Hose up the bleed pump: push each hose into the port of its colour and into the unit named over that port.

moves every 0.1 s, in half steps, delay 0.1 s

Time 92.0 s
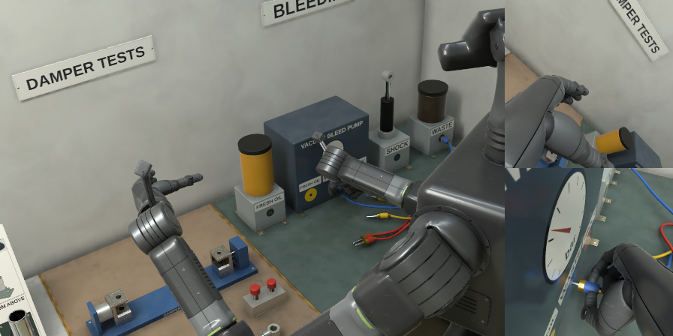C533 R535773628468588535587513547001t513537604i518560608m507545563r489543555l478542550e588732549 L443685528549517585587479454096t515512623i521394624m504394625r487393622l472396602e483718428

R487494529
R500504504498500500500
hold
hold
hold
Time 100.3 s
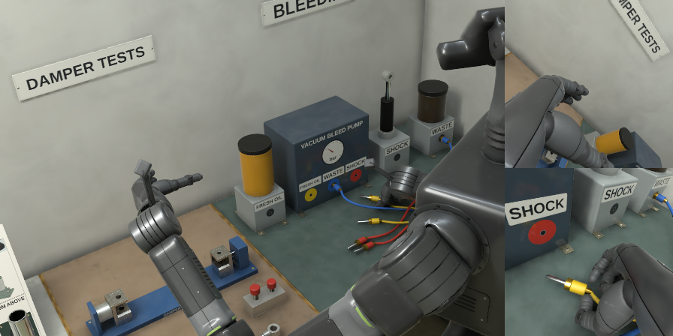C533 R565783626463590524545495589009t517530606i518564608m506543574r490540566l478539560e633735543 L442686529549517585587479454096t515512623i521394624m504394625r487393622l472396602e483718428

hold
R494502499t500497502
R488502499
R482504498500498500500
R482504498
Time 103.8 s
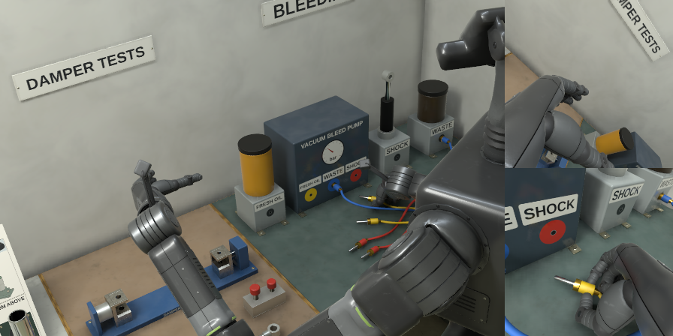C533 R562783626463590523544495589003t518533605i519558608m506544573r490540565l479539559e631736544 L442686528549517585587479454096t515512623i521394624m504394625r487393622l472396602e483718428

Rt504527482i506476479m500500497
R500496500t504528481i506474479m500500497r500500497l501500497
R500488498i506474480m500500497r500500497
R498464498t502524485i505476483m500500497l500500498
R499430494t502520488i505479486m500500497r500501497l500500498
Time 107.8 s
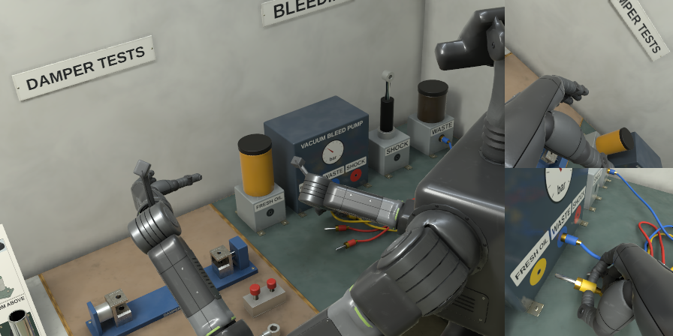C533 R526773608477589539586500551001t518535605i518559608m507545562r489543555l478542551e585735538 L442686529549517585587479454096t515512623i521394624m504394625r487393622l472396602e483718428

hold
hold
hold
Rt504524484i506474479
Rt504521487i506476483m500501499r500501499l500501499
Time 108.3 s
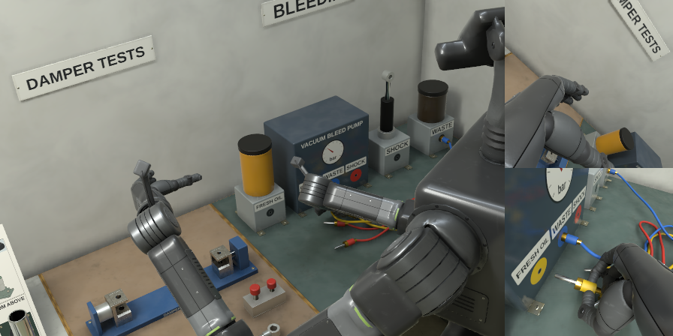C533 R526773607477589539586500551001t517536605i518559608m507545562r489543555l478542551e585735538 L442686529549517585587479454096t515512623i521394624m504394625r487393622l472396602e483718428

Rt503517491i504480487m500501498r500501498
Rt503513494i504483490
Rt502512494i503485491r501500500
Rm500499501r500500501
hold
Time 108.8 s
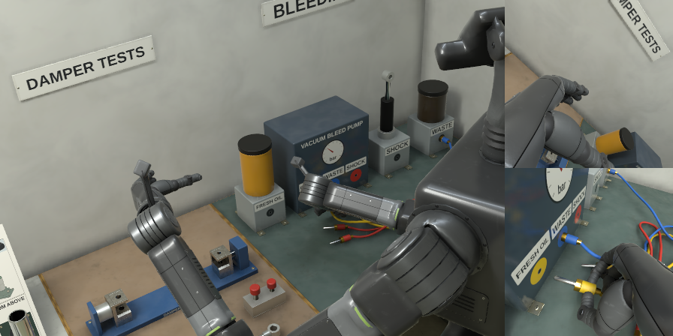C533 R526773607477589539586500551003t517534606i519558608m507546561r490544554l477543550e585735538 L442686529549517585587479454096t515512623i521394624m504394625r487393622l472396602e483718428

hold
Rt503514493i503484490m500500501l501499501
Rt503516491i504480487
R492496497498500500500t502519489i505477484
R500496498500500500500t502521487i506475481
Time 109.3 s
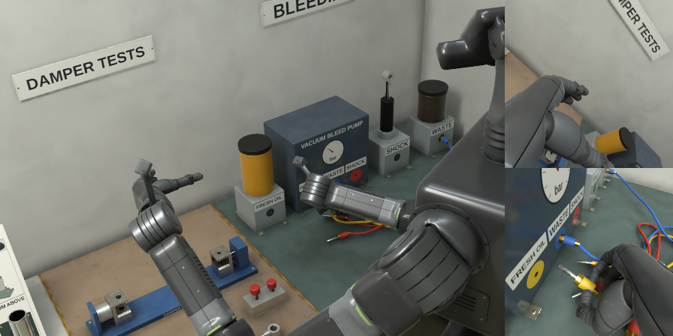C533 R527773608477589539586500551001t520536605i518559609m507545562r490544555l478542550e585735539 L442686529549517585587479454096t515512623i521394624m504394625r487393622l472396602e483718428

Rt502522486i507474479
R508500499
hold
hold
hold
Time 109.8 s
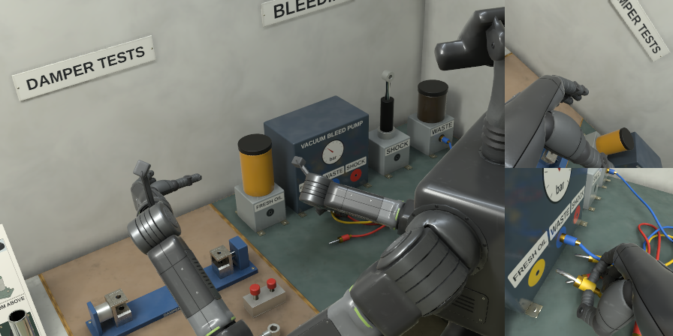C533 R527773608477589539586500551001t518536605i518559608m507545562r490544555l478542550e585735539 L442686528549517585587479454096t515512623i521394624m504394625r487393622l472396602e483718427

Rt503520488i506475481
Rt501515492i505477484m500500499r500500499l500501499
R495496495t499511495i504480487
R498498500t500510496i504484489
R493498505t501512495i504483489l501500501
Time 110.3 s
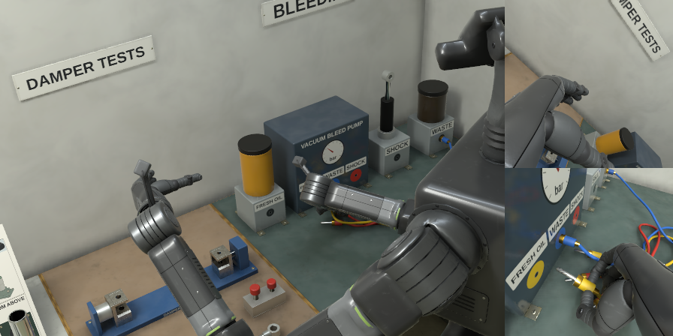C533 R528773608478589539586500550002t519535606i518559608m507545561r490544555l478543549e585735539 L442686529549517585587479454096t515512623i521394624m504394625r487393622l472396602e483718428

R486496512t501516492i505480486m500500501r500500501
R484496514t501519489i505478483
R484496512t501522487i506476481
R487496505t502524484i507474478
Ri506474479
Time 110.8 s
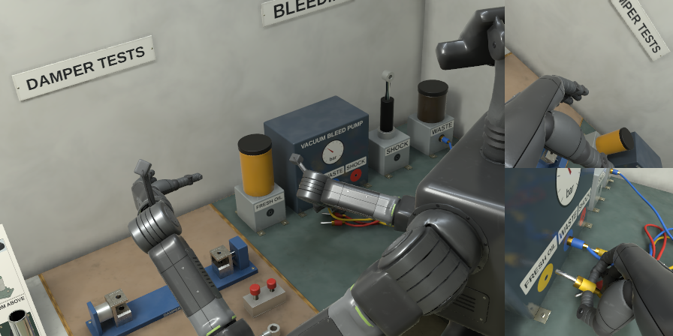C533 R525773611477589539586500551002t517535606i518558607m507545562r490544556l478542550e583734540 L442686529549517585587479454096t515512623i521394624m504394625r487393622l472396602e483718428

Rt504521488i505477483m500500499r500500499
Rt503515492i505479486m500501498r500501498l500500499
Ri504480487m500501499r500500499
hold
Rt502513493i503485491
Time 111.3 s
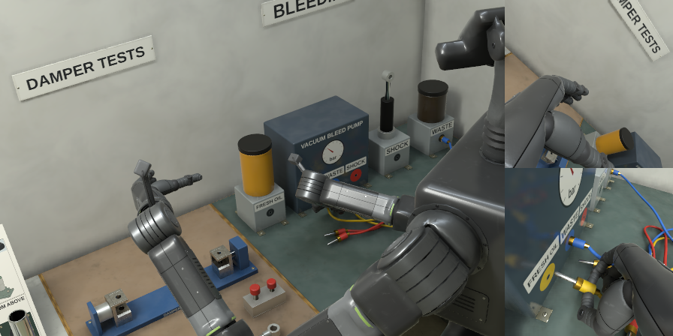C533 R525773611477589539586500551003t517534606i519557607m507546561r490544555l478542550e582733541 L442686528549517585587479454096t515512623i521394624m504394625r487393622l472396602e483718427

Ri503486492m500499501l500500501
Rr500500501
Rt503513493
hold
hold
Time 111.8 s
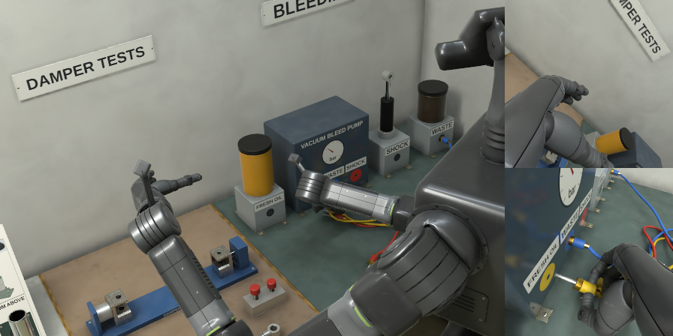C533 R525773611477589539586500551003t517534606i518558607m507545562r490544556l478542550e582733541 L442686529549517585587479454096t515512623i521394624m504394625r487393622l472396602e483718428

hold
hold
hold
hold
hold
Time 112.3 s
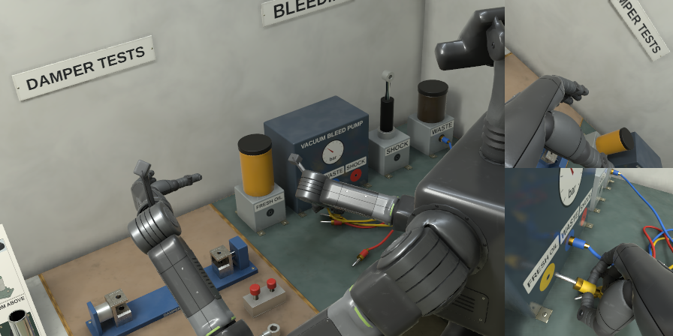C533 R525773611477589539586500551003t517534606i518558607m507545562r490544556l478542550e582733541 L442686529549517585587479454096t515512623i521394624m504394625r487393622l472396602e483718428

hold
hold
hold
hold
hold
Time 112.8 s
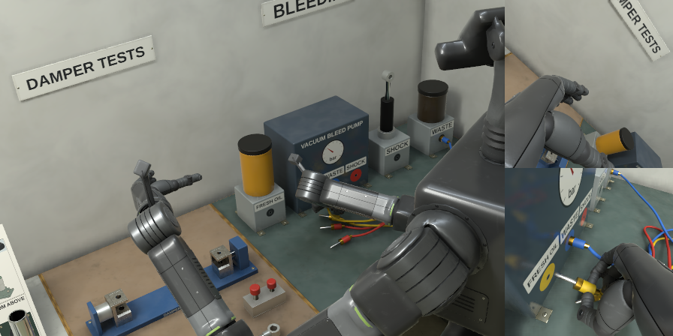C533 R525773611477589539586500551003t517534606i518558607m507545562r490544556l478542550e582733541 L442686529549517585587479454096t515512623i521394624m504394625r487393622l472396602e483718428

hold
hold
hold
hold
hold
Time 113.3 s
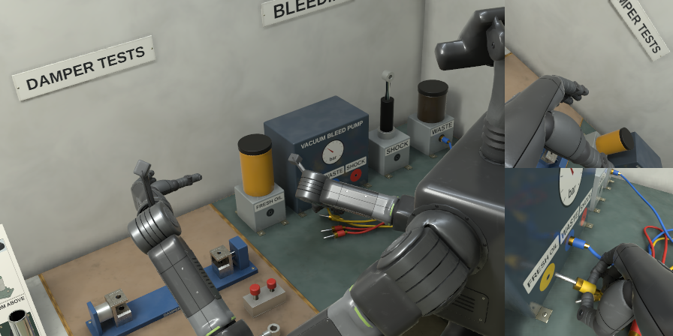C533 R525773611477589539586500551003t517533606i518558607m507545562r490544556l478542550e582733541 L442686529549517585587479454096t515512623i521394624m504394625r487393622l472396602e483718428

R500498500498502500500
R500500500494504497500
R498502500487508492500t503515492i503485491m500500501
R496504502479512489500t503514493i503486493
R490504501477512489500t502514492i504484490
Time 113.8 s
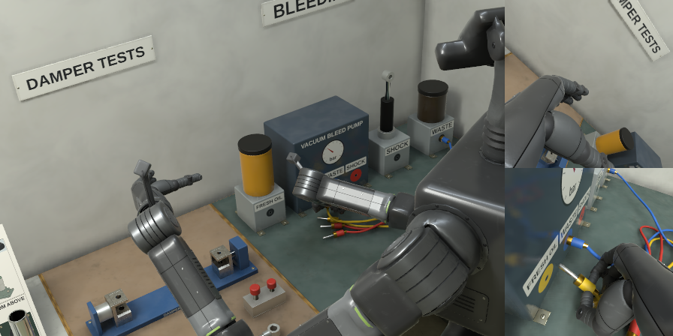C533 R526775612483593533589500546002t520535605i518560609m507545563r490544556l478542550e578731542 L442686529549517585587479454096t515512623i521394624m504394625r487393622l472396602e483718428

R500494498508496503500t501517490i505478484
Ri505479485
hold
hold
hold
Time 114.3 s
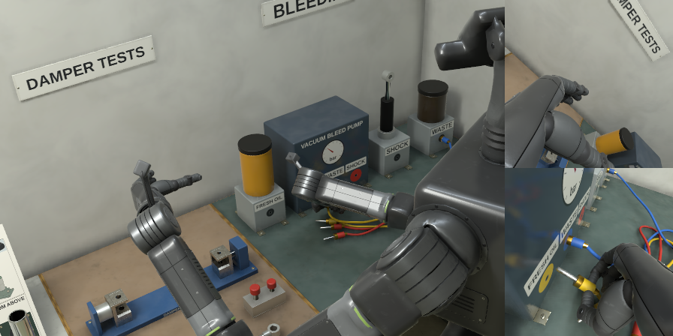C533 R526774612481591536588499548002t518535605i518559608m507545563r490544556l478542550e580732542 L442686528549517585587479454096t515512623i521394624m504394625r487393622l472396602e483718427

hold
Rt502514494i504483489m500500499
Rt502511495i503485490
Rt502513494i504483489
hold
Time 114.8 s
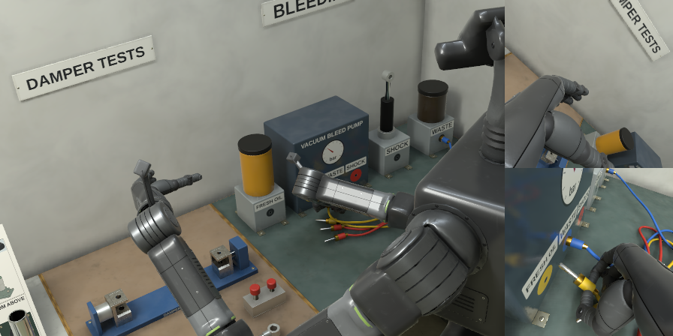C533 R526774612482592536588499547002t520535605i519560609m507545562r490544556l478542550e580732542 L442686529549517585586479454096t515512623i521394624m504394625r487393622l472396602e483718428

R494496497t500516492i504479486m500500501
Rt500518489i505477483
Rt500520487i506475480
R492494497t501522486i507472477
Rt502524484i508471474
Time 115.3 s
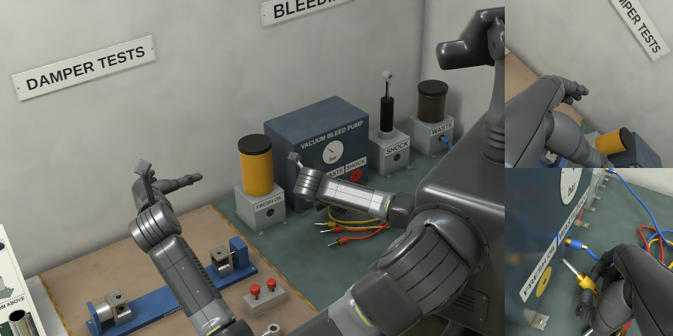C533 R527775613482592536588499547001t520537605i518560609m507545563r490544556l478542550e580732542 L442686529549517585587479454096t515512623i521394624m504394625r487393622l472396602e483718428

hold
Rt501522485i508469473
Rt499520486
Rt498519487i508468474
hold
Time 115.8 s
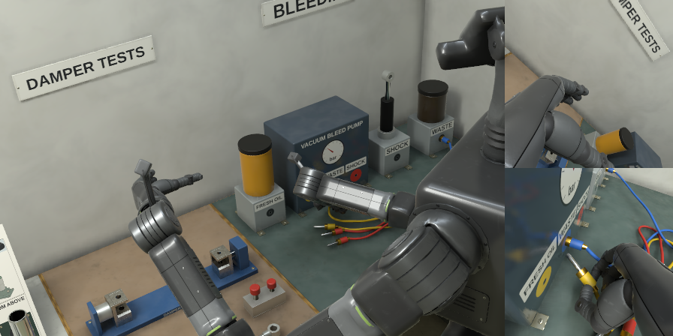C533 R527775612482592535588499547000t523541604i518563609m507545563r490544556l478542550e580732542 L442686529549517585587479454096t515512623i521394624m504394625r487393622l472396602e483718428

Ri508467472
Ri508468474
Rt498518488i508467472
hold
hold
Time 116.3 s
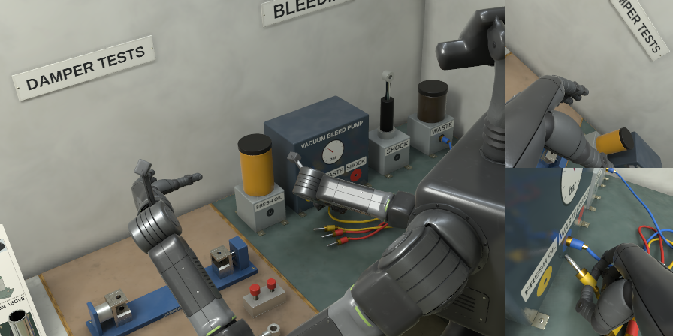C533 R526775612482592536588499547000t521541604i518563608m507545563r490544556l478542550e580732542 L442686529549517585587479454096t515512623i521394624m504394625r487393622l472396602e483718428

hold
hold
hold
hold
Rt501518490
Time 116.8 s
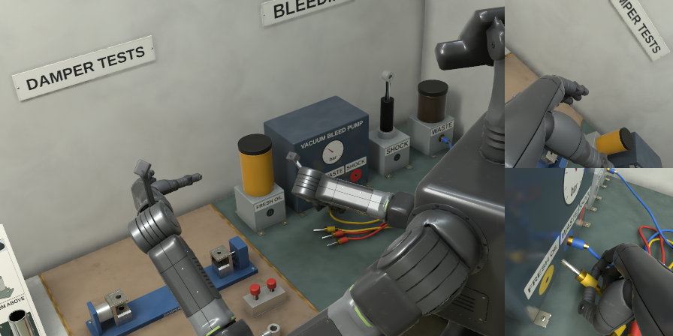C533 R526774612482592536588499547000t519540603i518563608m507545563r490544556l478542550e579732542 L442686529549517585587479454096t515512623i521394624m504394625r487393622l472396602e483718427

hold
hold
Rt502517491i508469475
Rt502514493i506472481m500501498r499500499
Rt503512494i505476486r499501498l500501499
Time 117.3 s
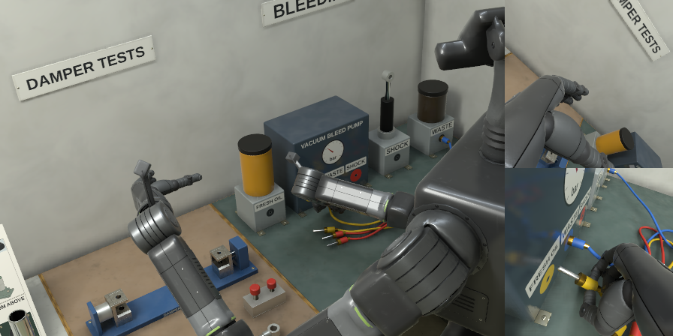C533 R525774612481592536588499548000t516537606i519560605m507545563r490544556l478542550e579731542 L442686529549517585587479454096t515512623i521394624m504394625r487393622l472396602e483718427

Rt503512494i503484492m500501498
Rt504513491i500496503r500500499l501500500
Rt505516489i500498506m500499501r500500501
Rt506523485i501492502l501499501
Rt506523484i501491499
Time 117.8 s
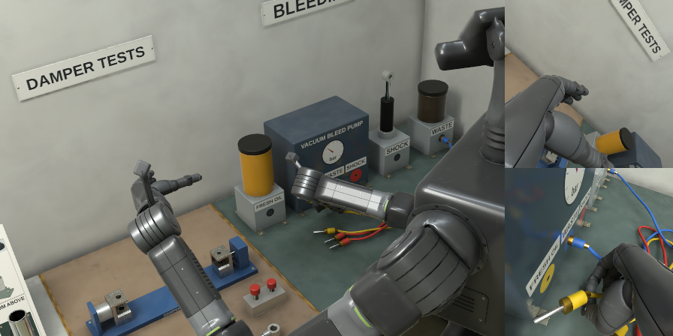C533 R525774612481592536588499548000t514541606i522541597m507545561r490544555l478543550e579731542 L442686528549517585587479454096t515512623i521394624m504394625r487393622l472396602e483718427

Rt506519488i500495502r500500499
Rt508513492i500499503r500500499
Ri500500502
Rt509513490i501497498r500499500
Rt509516487i501495496m500500501
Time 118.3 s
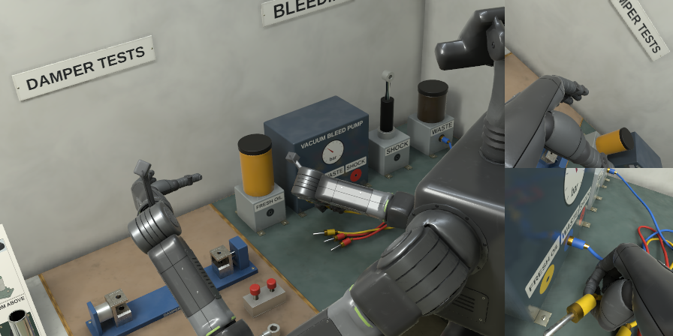C533 R525774612482592536588499548000t512548604i522537599m507545562r490544555l478542550e579731542 L442686529549517585587479454096t515512623i521394624m504394625r487393622l472396602e483718428

Rt510519485i502492494
Rt511521482i502492493
Rt511521481i502491492
Rt512523478i503489490
hold
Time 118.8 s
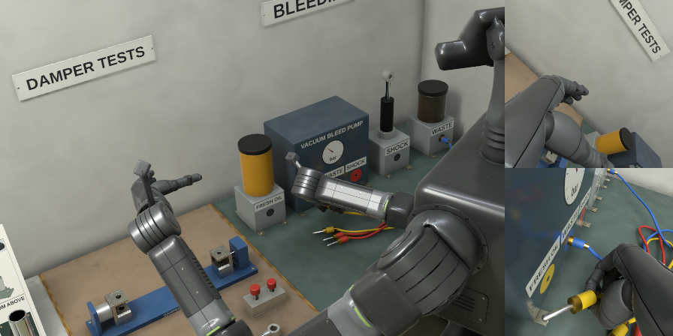C533 R525774612482592536588499548000t512550604i522536598m507545563r490543555l478542550e579731542 L442686529549517585587479454096t515512623i521394624m504394625r487393622l472396602e483718427

Ri503490490
Rt512517483i501497499
Rt511515486i500500503
hold
Ri500499500
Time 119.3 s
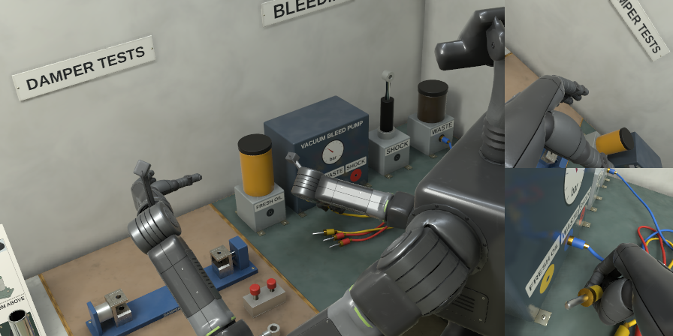C533 R525774612482592536588499548000t512557601i524528594m507546563r490543555l478542550e579731542 L442686529549517585587479454096t515512623i521394624m504394625r487393622l472396602e483718428

Ri500499498
hold
Rt511514485i501499499
Ri500500501
hold
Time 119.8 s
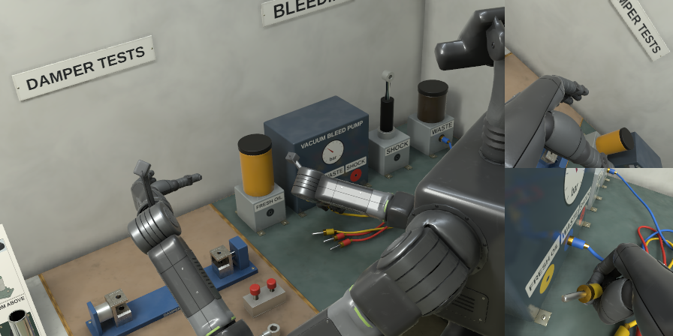C533 R525774612482592536588499548000t512557601i524528592m506546563r490543555l478542550e579731542 L442686529549517585587479454096t515512623i521394624m504394625r487393622l472396602e483718428

hold
Ri501499499
hold
hold
Ri500499500
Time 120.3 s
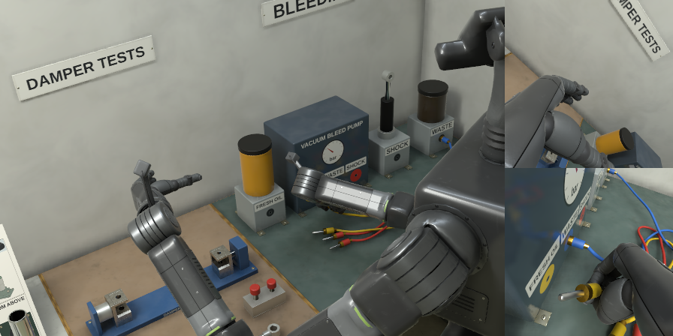C533 R525774612482592536588499548000t512557601i524528592m507546563r490543555l478542550e579731542 L442686529549517585587479454096t515512623i521394624m504394625r487393622l472396602e483718428

hold
hold
hold
hold
hold
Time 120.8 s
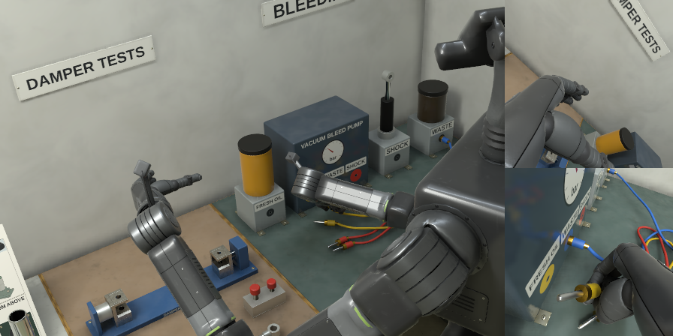C533 R525774612482592536588499548000t512558601i524528593m507546563r490543555l478542550e579731542 L442686529549517585587479454096t515512623i521394624m504394625r487393622l472396602e483718428

hold
hold
hold
hold
hold
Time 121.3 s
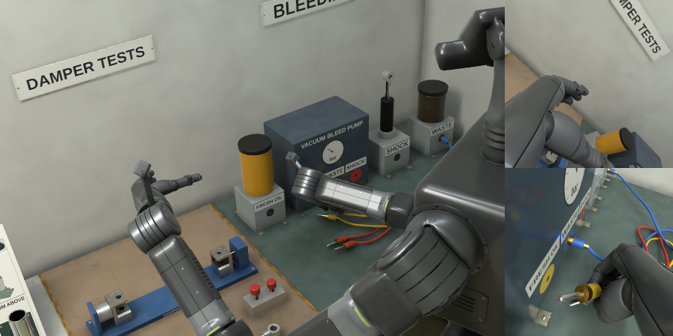C533 R525774612482592536588499548000t512558601i524528593m507546563r490543555l478542550e579731542 L442686529549517585587479454096t515512623i521394624m504394625r487393622l472396602e483718428

hold
hold
hold
hold
hold
